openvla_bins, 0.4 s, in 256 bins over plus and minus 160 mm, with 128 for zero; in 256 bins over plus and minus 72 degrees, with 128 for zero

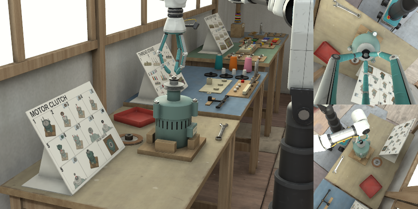R 67 -131 1703, 0 96 29, -36 27 -89, 26, tips 0 -20 200, 17 10 200, -17 10 200. Base. Camera 696, 1 -96 -29

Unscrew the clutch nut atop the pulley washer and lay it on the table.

128 133 129 128 128 128 38 128 128 128 128 128 128 128 128 128 128 128 128
